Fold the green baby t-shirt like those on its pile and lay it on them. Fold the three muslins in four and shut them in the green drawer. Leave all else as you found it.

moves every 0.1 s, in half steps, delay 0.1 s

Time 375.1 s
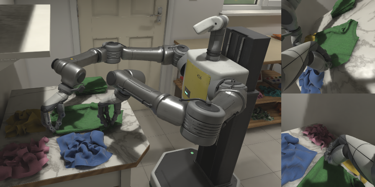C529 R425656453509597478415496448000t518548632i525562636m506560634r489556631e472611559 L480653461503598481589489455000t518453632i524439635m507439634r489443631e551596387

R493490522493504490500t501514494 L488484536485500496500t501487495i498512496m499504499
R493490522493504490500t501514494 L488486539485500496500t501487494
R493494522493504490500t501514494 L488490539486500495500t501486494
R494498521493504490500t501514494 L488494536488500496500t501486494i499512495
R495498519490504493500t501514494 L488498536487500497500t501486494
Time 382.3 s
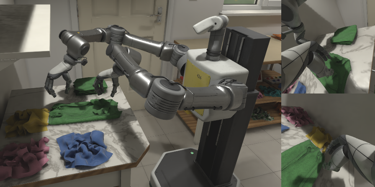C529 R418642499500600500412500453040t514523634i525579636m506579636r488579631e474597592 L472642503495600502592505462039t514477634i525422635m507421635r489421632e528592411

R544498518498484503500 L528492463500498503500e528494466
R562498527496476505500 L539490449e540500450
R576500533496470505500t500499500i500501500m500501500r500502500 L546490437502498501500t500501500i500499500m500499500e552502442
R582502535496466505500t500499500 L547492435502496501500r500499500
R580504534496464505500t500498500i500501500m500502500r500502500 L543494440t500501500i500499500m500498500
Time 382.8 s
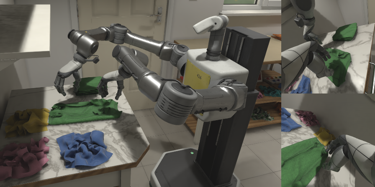C529 R430642505497600497421496439042t514522634i525580636m506580636r488580631e477598604 L479640493493600502593507463041t514478634i525421635m507421635r489420632e536591401

R575504530496464502500m500501500 L539494449499498502500m500499500
R572506525497466500500i500501500 L532496459499498502500
R569512522497470500500 L528500466
R567520518499472502500 L523502473
R563528516500474500500 L520504477
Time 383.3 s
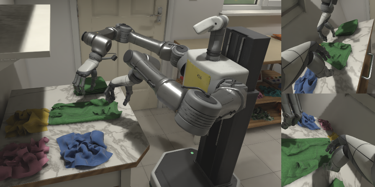C529 R449643512494600493442491419045t514520634i525581636m506581636r488582631e484602620 L488639481491600503593509466043t514478634i525420635m507420635r489419632e549591390

R554534511501476498500 L516504482
R538538506500478497500 L513502487
R520536503500486497500 L508500493
R509532502
R503528500e496508495
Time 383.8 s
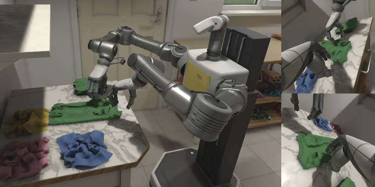C529 R460652514496600492459491409045t514520634i525581636m506581636r488582631e486607626 L491640477492600503594509466043t514478634i525420635m507420635r489419632e554591387

R502522501
R502514501
R502510501
hold
hold
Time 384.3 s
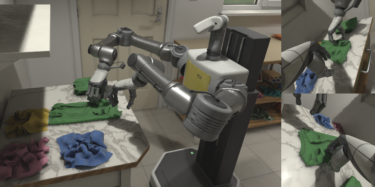C529 R460658514496600492459491409045t514520634i525581636m506581636r488582631e486609626 L491640477492600502594508466043t514478634i525420635m507420635r489419632e554591387

hold
R503498500
hold
Rt500502500i500498500m500498500r500499500
Rt500503500r500495500
Rt501508499i500495499m500497499r500493500
Rt500501500i500499500m500499500r500498500
Rt500504500i500497500m500498500r500498500
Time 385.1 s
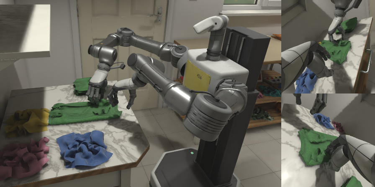C529 R460658514496600492459491409037t514525634i525578635m506579635r488576631e486609626 L491640477492600502594508466043t514478634i525420635m507420635r489419632e554591387

Rt500506499i499496500m500497500r500497500
Rr500495500
R503500500t501512498i499493499m500495499r500495500
Rt500510498i500493499m500495499r500496500
Rt500511497i500492498m500494499r500497500
Rt500509497i500493498m500495499r500497500
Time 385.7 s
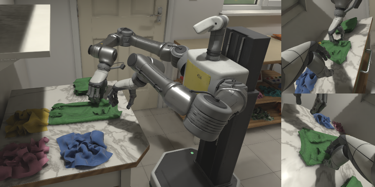C529 R460658514496600492459491409019t516536632i524570635m506573635r488571631e486609626 L491640477492600502594508466043t514478634i525420635m507420635r489419632e554591387

R501500498t500507498m500496499r500497500
Rt499504499m500497499r500497500
Rt499503500i500498500m500497500r500497500
Rt499502500i500497500
Rt499503500m500497500r500498500
R502498501500498500500t499504499i500496500m500497500r500497500
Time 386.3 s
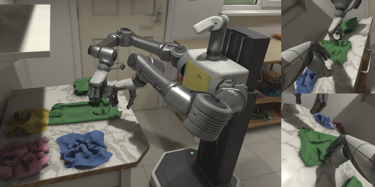C529 R460658514496600492459491409003t518545630i524563633m506566634r488566631e486609626 L491640477492600502594508466043t514478634i525420635m507420635r489419632e554591387

Rt499505499m500497500
Rt499505499i499495499m500497500r500497500
R503500500t499506498i499494498r500497500
Rt500506498m500497499
Rt500507498i499493498r500498500
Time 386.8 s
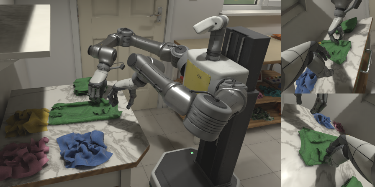C529 R460658514497600492460491409000t518546631i524562634m506563634r488562631e486610626 L491640477492600502594508466043t514478634i525420635m507420635r489419632e554591387

Rt500507498
Rt500507498m500498500r500499500
Rt500507497i499492498r500499500
Rt500508497m500498500r500499500
Rt500508497m500497499r500498500
R501498498t500509497i499492497
R501494498502500501500t500509497
R501490498504502501500t500509496i499491497
R502482497508502503500t500509496
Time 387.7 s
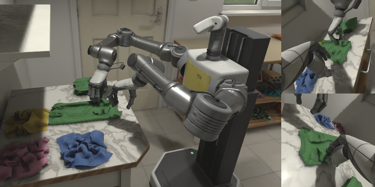C529 R460658514496600493460492409000t518546632i524562635m506560634r488558631e486609626 L491640477492600502594508466043t514478634i525420635m507420635r489419632e554591387

R504476495512502504500t500509496
R504472491514502505500t500509497
R504474488516502505500t500510497
R505478484520504507500t500510497
R507484478521504509500t500510496m500497499r500499500
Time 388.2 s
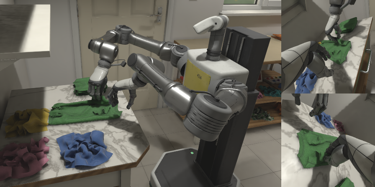C529 R460653513493600504458501409000t518546632i524561635m506560634r488558631e483604620 L491640477492600502594508466043t514478634i525420635m507420635r489419632e554591387

R510490470524502508500t500510496
R511494466526502509500t500510496
R513500467524502508500t500510496i499491497
R512504471520502507500t500510496
R510512477515502507500t500510496
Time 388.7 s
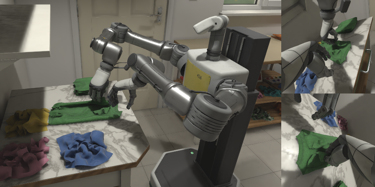C529 R462652505486595526455517412000t518546632i525561635m507560634r488557631e477596600 L491640477492600502594508466043t514478634i525420635m507420635r489419632e554591387

R508514483512502507500t500510496
R506512489509502504500t500510496
R504508491506500502500t500510496
Rt500510496
R503502500t500510496
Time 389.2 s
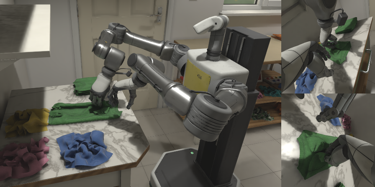C529 R463654502483593534454522414000t518546632i525561635m507560634r488557631e475595593 L491640477492600502594508466043t514478634i525420635m507420635r489419632e554591387

Rt500510496
Rt500510496
Rt500510496
Rt500510496
R500498503t500510496
Rt500510496
Rt500510496
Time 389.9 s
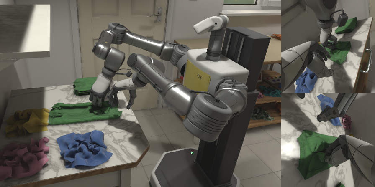C529 R463655503483593533454522414000t518546632i525561635m507560634r488557631e475595593 L491640477492600502594508466043t514478634i525420635m507420635r489419632e554591387

Rt500510496
Rt500510496
Rt500510496
Rt500510496
R501496498502500501500t500510496
R504492495t500510496
R504488491504500501500t500510496
R505490486508500503500t500510496
R507494480509500504500t500510496
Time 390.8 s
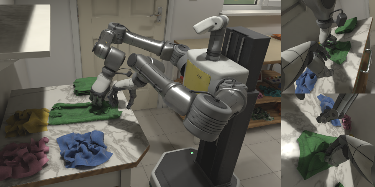C529 R463653502483592535454523415000t518546632i525561635m507560634r488557631e475594592 L491640477492600502594508466043t514478634i525420635m507420635r489419632e554591387

R509502479512500504500t500510496
R507508480512500504500t500510496
R506512482508500503500t500510496
R506512489t500511496
R505510494t500511496
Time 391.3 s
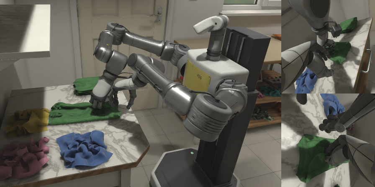C529 R464654497480588543453530417000t518546632i525561635m507559634r488557631e474592581 L491640476492600502594508466043t514478634i525420635m507420635r489419632e554591387

R502508497t500511496
R501506498t500511496r500499500
Rt500511496i499491497
Rt500511496
Rt500511496m500497499
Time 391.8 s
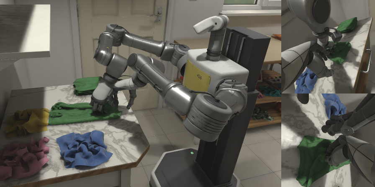C529 R465657496480588543453530417000t518546632i525561635m507560634r488556631e474594580 L491640477492600502594508466043t514478634i525420635m507420635r489419632e554591387

Rt501511496
Rt501511496
Rt500506498i498494498m500499500r500503500
Rt499495500i499502499m500505500r500509500
Rt498487501i500508500m500509501r500508499
Rt497486502i500509500m500510501r500511500
Rt498489502m500506501
Rt499496500
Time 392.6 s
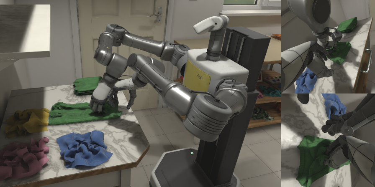C529 R465657496480588543453530417019t516534634i525568635m507569635r488567631e474594580 L491640477492600502594508466043t514478634i525420635m507420635r489419632e554591387

Rt500499500
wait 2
R502492501498500499500 L502500501
R503484502494502498500t500499500m500501500r500501500 L500500503i500501500m500501500r500501500
R502470507487502497500 L499500504500498500500
R501462511481502495500t500498500i500501500m500502500r500502500 L501502506t500499500m500502500r500502500
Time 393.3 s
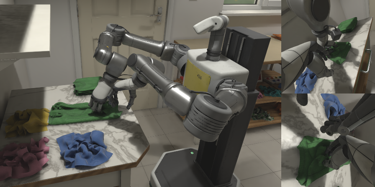C529 R465655496481589541452528417023t515531634i525570635m507570635r488570631e474593583 L491640477492600503594508466042t514478634i525420635m507420635r489420632e553591387

R502458517476504495500i500502500 L498506509502498501500i500501500r500501500
R504460521472506494500r500502500 L497508510t500498500i500501500r500501500
R506472525470506493500t500498500i500502500m500502500r500502500 L496510512500498500500t500496499i500502500m500501500r500501500
R510484530470506493500 L496512515t500499500i500501500
R521494541470508493500t499497500i500503500m500503500r500503500 L495516519500498500500
